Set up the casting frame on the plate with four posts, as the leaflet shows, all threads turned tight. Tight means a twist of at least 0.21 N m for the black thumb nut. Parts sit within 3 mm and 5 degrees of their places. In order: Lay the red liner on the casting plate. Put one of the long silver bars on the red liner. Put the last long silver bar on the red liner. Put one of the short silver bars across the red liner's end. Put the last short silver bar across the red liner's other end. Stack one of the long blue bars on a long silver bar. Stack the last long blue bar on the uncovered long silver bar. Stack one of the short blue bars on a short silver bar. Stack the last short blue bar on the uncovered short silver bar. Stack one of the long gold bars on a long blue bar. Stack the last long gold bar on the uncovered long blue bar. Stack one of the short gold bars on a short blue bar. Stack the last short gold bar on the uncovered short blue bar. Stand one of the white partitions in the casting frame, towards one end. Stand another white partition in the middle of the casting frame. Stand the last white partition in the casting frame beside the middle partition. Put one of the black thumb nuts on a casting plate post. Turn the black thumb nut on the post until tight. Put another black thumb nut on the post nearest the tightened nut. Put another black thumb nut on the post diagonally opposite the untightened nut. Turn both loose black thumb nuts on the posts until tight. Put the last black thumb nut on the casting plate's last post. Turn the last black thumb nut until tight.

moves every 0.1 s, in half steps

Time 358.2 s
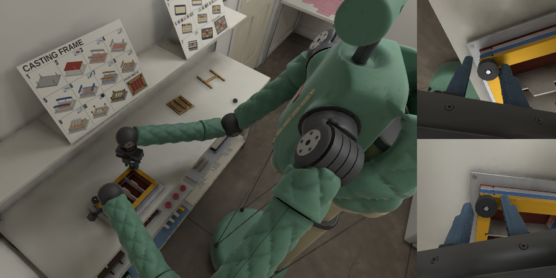C551 R443788431500600500597500475039e560753477 L441788365500600500460500591039e522716269

hold
hold
L504496499
R502496500500500500504 L504496499500500500504
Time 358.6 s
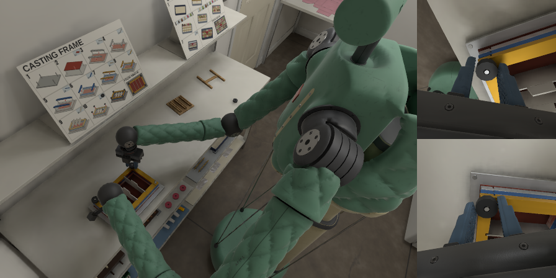C551 R443789431500600500597500475031e560753476 L441788365500600500460500591032e522716269

hold
R504496501 L504494499
R504496501
R502494502500500500508 L502494502500500500507
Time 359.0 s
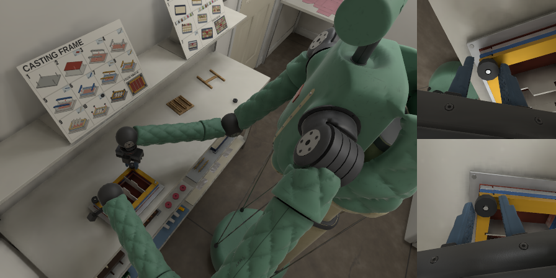C551 R443788430500600500597500475043e560753476 L441788365500600500459500591043e522716269

R504486503 L502484500
R507476505500500500505 L502474498500496500505
R517470517 L503468496498484500500
R531470532 L501466494498470500500
